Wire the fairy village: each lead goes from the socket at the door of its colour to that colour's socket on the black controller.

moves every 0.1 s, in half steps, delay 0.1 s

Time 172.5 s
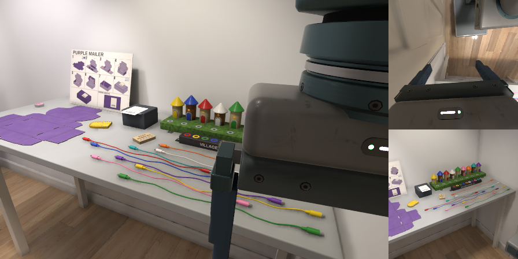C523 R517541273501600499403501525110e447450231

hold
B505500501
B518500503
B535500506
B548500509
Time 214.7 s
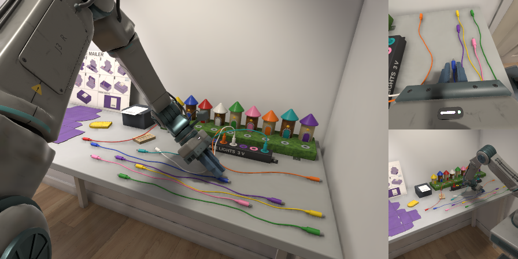C523 R520592381571563468459500409015e448487351

R508520497
R502512501
R500504500500500500484
hold
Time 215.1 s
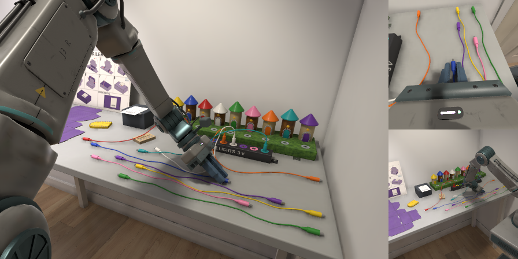C523 R521594380571563469459500409010e448489352

hold
hold
R498498499
R500474500
R499446502501502503500
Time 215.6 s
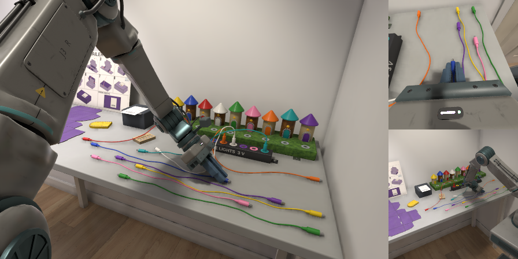C523 R521593381571563468460500409010e449488352

R496422509509510516500
R492418516514520529500
R489426524521528540500
R487440529526530544500
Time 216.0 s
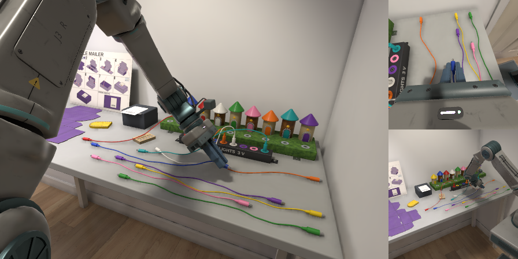C523 R520580383559574467451500413010e457476341

R486450537530532544500
R487454544533532543500
R485460554535532542500
R487464561537532538500
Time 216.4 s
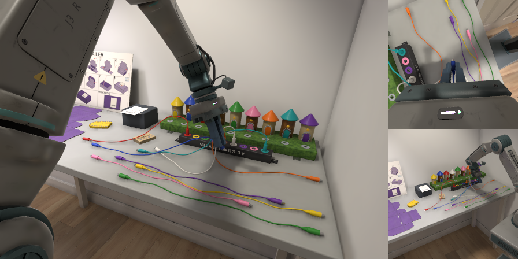C523 R517569392524595478432500427010e468472334

R489472568539532537500
R489478573540530535500
R492484576544530532500
R496488578544532530500
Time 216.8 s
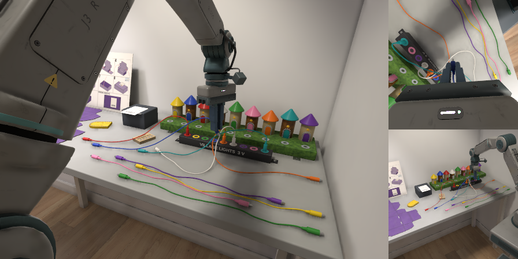C523 R515564404501600499419500441010e477472332

R500490577548532527500
R505494577548532525500e530504488
R507504576550532521500
R511520573549532519500
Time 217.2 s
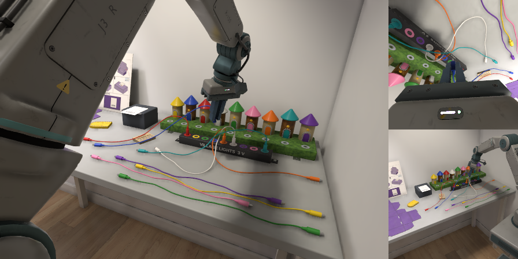C523 R515562419486593533408500460010e483473329

R513550561546528515500
R514574546539524511500
R509584527524516505500
R505574510510508502500
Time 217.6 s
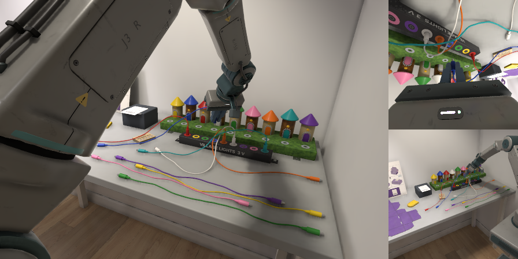C523 R518573431486578561403501477010e495479328

R497548501
R498522499
hold
hold
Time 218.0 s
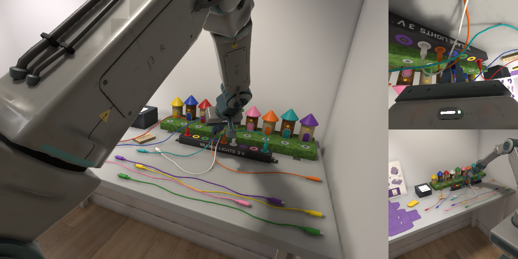C523 R518581431487577563402501479010e499482329

hold
hold
hold
hold
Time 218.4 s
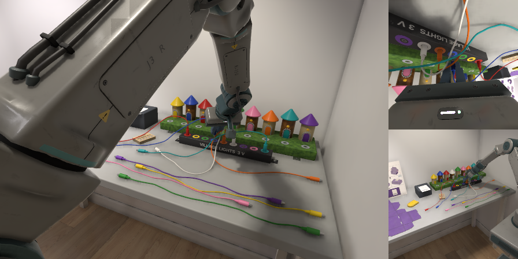C523 R518581431487577563402501479010e498482329

R500502500
R500508500
R500516500
R501520498
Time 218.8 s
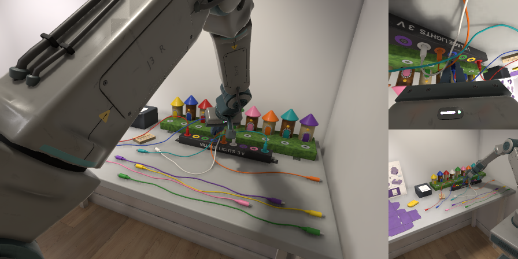C523 R518582431487577563402501479010e499483330

R501520498
R500520500
R500524500
R501530498
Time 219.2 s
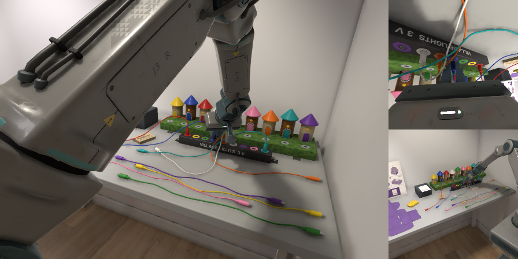C523 R518585431487577563402501479010e501485330

R501534498
R501534498
R501528498
R501510498
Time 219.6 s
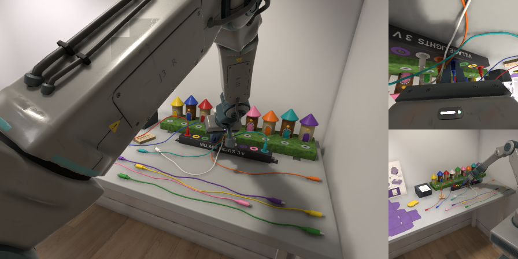C523 R518587431487575564402501479010e504486329

R500498500
R500494500
hold
hold
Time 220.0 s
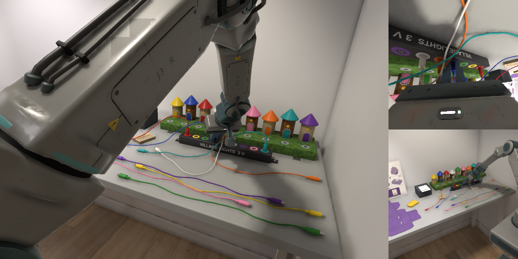C523 R518587431487577562402501479010e501485330

R500498500
hold
hold
hold
R500500500500500500500
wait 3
R500500500500500500512
hold
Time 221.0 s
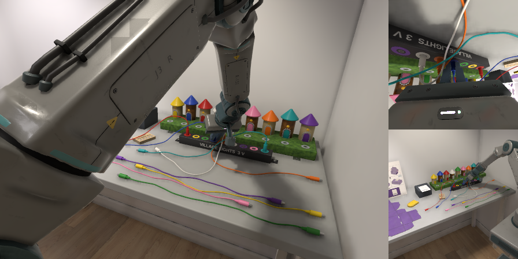C523 R518587431487577562402501479010e501485330

hold
R502486488
R508464469
R516442437
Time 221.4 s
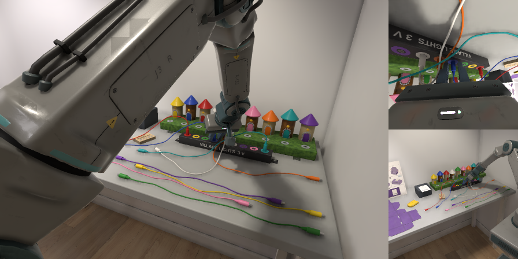C523 R518585430487577562402501479022e501483328

R521434407
R523448391490494498500
R521472390476484495500
R516496408461474489500
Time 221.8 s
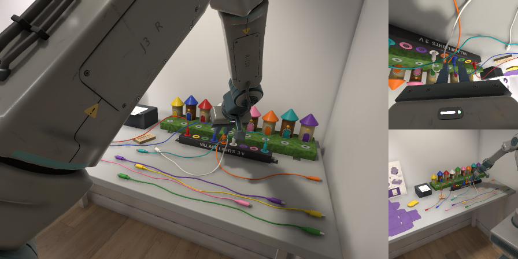C523 R522574409486581557403501475022e497471315

R514508424452468486500
R514510435448466480500
R516510437447466475500
R517510440449466472500
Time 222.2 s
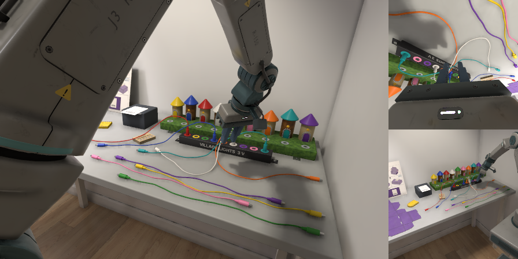C523 R525575396487595528410501457022e488469321

R519510441449466470500
R520510441451464466500
R522510444454464463500
R523510445456466459500
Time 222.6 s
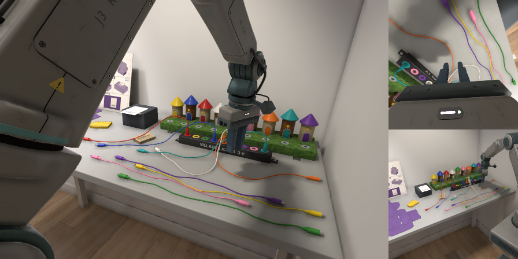C523 R529576383508599491425500434022e481470328

R525510447458466458500
R526512450461466457500
R527512452464464454500
R530514456467464451500
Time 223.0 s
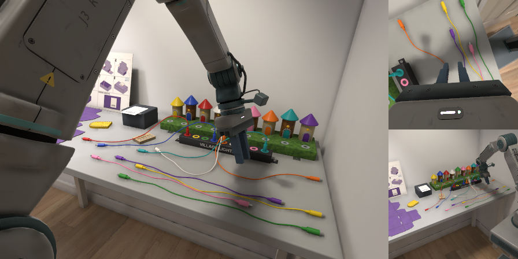C523 R533578374536589473439500420022e470472334

R530518460470464450500e420526546
R531528463476470456500
R531544465484480468500
R528540472492490482500
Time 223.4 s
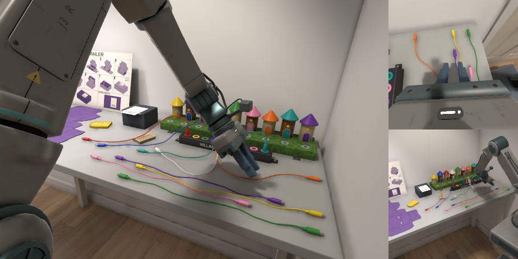C523 R539582366567568469459500409022e458478343

R516524487
R503506497
hold
hold
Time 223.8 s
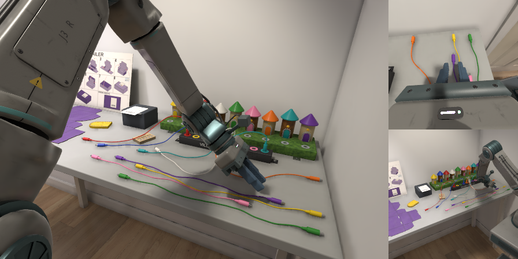C523 R542586363571563470461500408022e457481346

R502500501500500500494
R510504495
R521508491
R531512486500502500500
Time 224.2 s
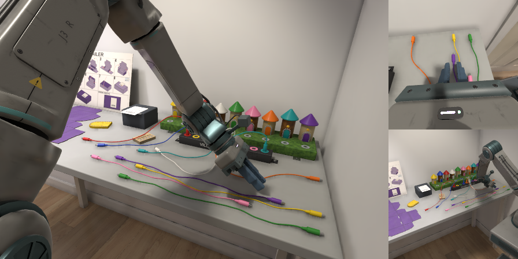C523 R543587363571563470461500408016e458482346

R533516487
R531522486
R526524489
R516522493
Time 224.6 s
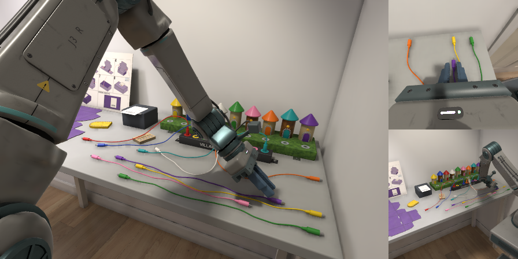C523 R549591360571563469460500408016e461485349

R507516498
hold
R500504500
hold
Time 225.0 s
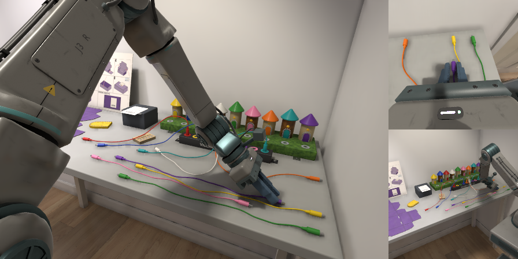C523 R551593360571563469460500408016e462487350

R500500500500500500484
hold
hold
hold
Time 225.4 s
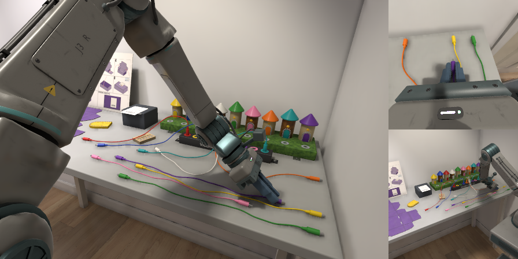C523 R551593360571563469460500408010e462487350

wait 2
R499472502
R499444504501502503500
R493420512507510516500
R489416524514520529500
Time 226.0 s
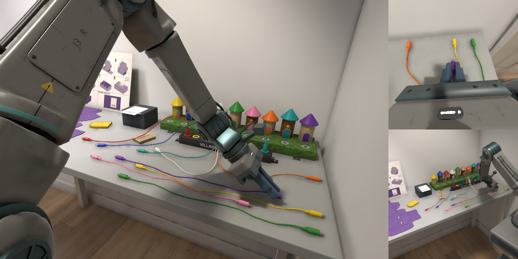C523 R551586360570565469460500409010e464480343

R484424535521528540500
R482438542526530544500
R480452552530532546500
R479458560532532545500
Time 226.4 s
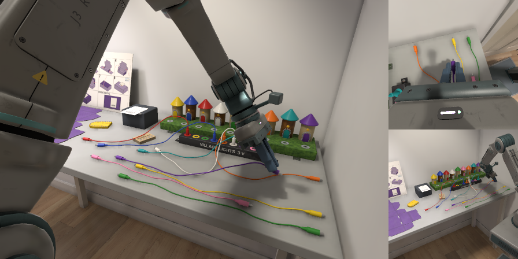C523 R547572367544584470443500418010e476471330

R478466569535532542500
R478472575538532540500
R481480578539532537500
R484484582542532535500
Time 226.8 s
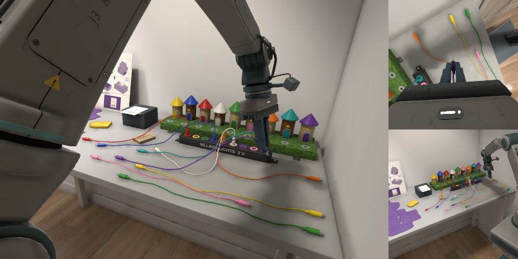C523 R543566381513598486426500432010e485472327

R485488584544532532500
R488488587546534531500
R492490587547534529500
R497494587548532525500
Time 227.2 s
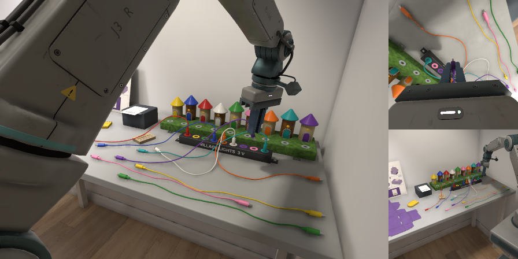C523 R540563399490598520412501453010e493474325

R502502584550532521500
R505516581550532519500
R509548570547530516500
R513576554541524511500
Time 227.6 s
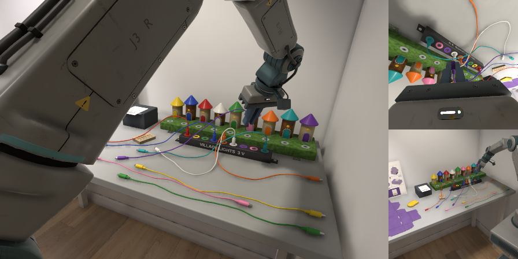C523 R541565414485586549405501470010e501478322

R511586532523516507500
R506574513
R500548504502502501500
R497522501
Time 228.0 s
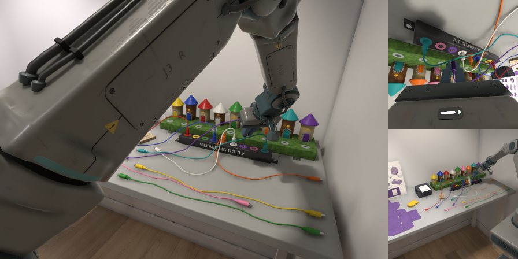C523 R543580420487577562402500479010e509486322

hold
hold
hold
hold
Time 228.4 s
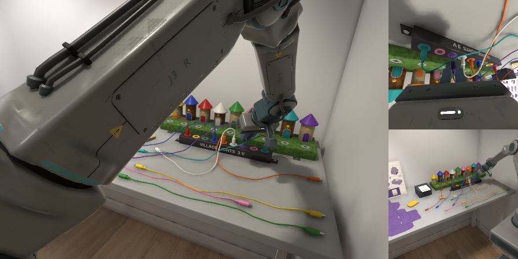C523 R542581420487577563402500479010e510486322

R503506499
R503514499499500497500
R503520499
R501520498
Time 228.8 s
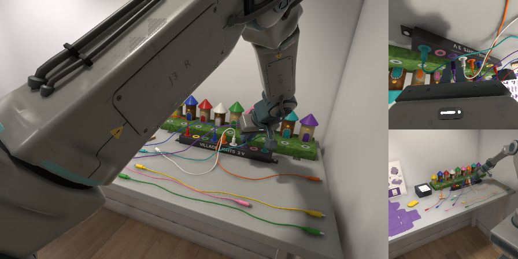C523 R543584420488577562402501479010e510487323

R499522497
R499524497
R501530498
R501534498
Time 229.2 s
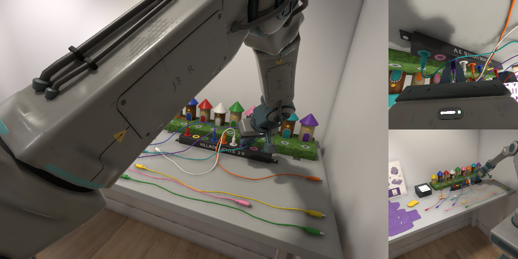C523 R543586419488577563402502479010e512489322

R501530498
R501526498
R501512498
R501500498
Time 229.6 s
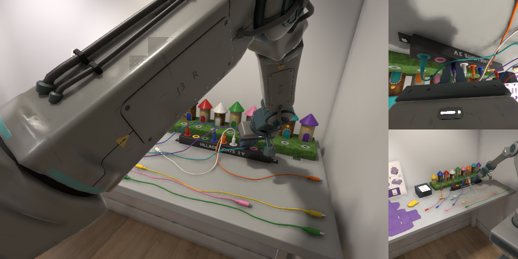C523 R543587420488576564402502479011e513489322

R500496500
hold
hold
R500496500500500500511
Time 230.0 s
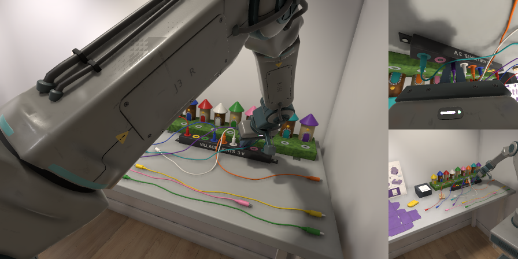C523 R543587419488578562402501479011e512489323

hold
hold
hold
R501498496
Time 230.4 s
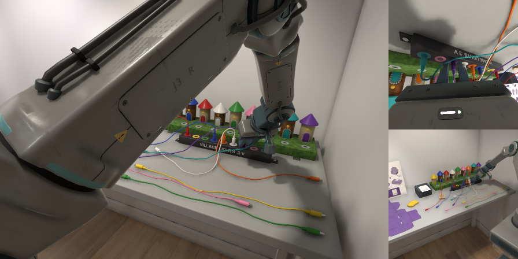C523 R543586419488578562402501479022e511488323

R503478480e492480488
R504456461498502499500e478458474
R489442440490514498500e448428469
R468444432480526497500e414414478
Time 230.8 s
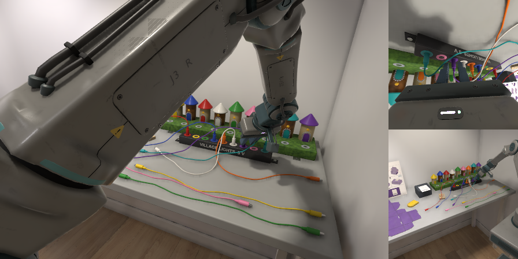C523 R543581414489578562402501480022e507481319

R451462443471540497500e386422507
R450484457466548500500e373448535
R450498468462552505500
R451500472461554506500
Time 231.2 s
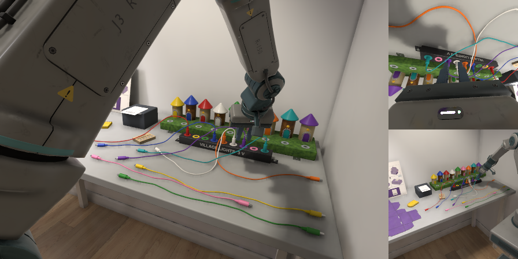C523 R535574404505589546400501508022e484469323

R449500472460554508500
R446502473462554511500
R444504474464554516500
R441504475465554519500
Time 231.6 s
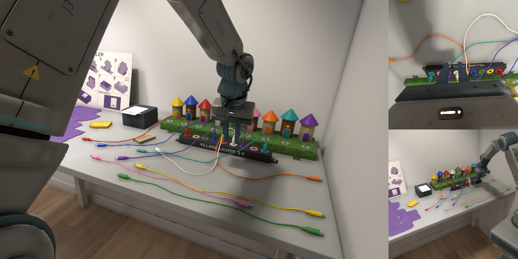C523 R524574398510598519410501543022e467470332

R440506477468552522500
R437506480471552525500
R437506480472552528500
R436504482475554531500
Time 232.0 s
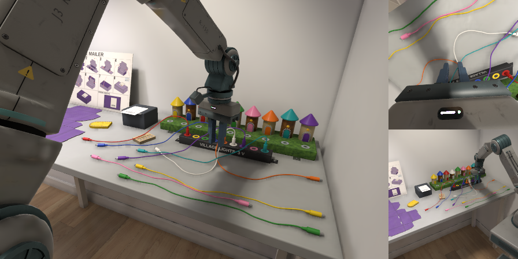C523 R512575394497600497432501573022e462474338

R436506484479552533500
R435504486483552534500
R434506488484552537500
R435506490488554538500
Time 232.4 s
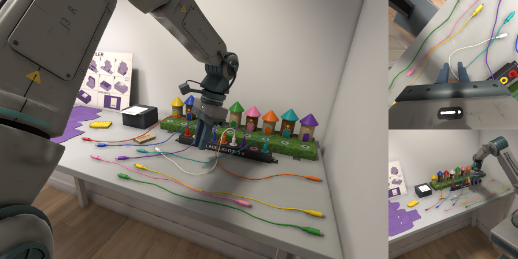C523 R499576391473595489463500593022e464476340

R436506493492552538500
R436506495496552539500
R437508497500552539500e514494491
R438510500502554539500e512492490
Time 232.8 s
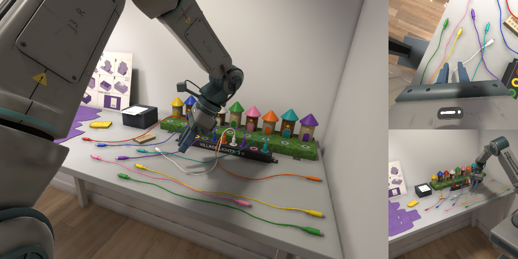C523 R486577389446584499499500600022e468476339

R435514501507554537500
R433524502508550535500
R435538503508536524500
R442546506505520515500
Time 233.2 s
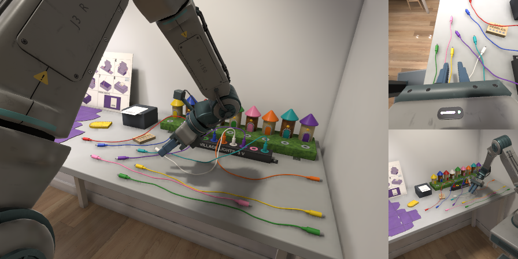C523 R473581390431568525534500594022e470475337

R462534505
R485516501
hold
hold
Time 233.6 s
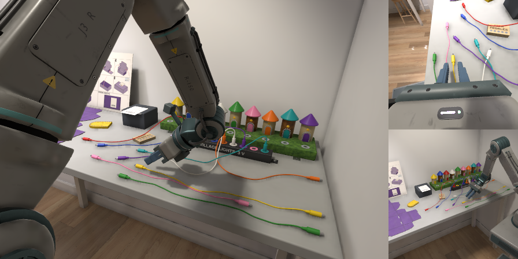C523 R466587390430565530539499592022e470476339

R500500500
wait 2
R490504505500500500494
R479508509
R472514513
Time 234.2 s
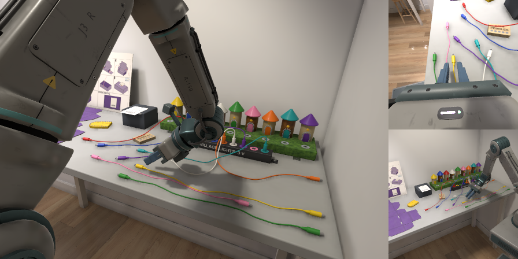C523 R463588392430565530539499592016e469477340

R469520514
R472526513
R477530510
R484528507
